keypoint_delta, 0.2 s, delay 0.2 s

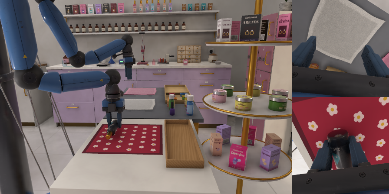R -152 372 928, 0 100 0, 100 0 -8, 36. L -116 211 1360, 0 100 0, -20 0 98, 94. Base. Camera 407, 0 25 97, 100 2 0

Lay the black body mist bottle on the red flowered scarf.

R501506500509499500490499501 L500500500 B500500500
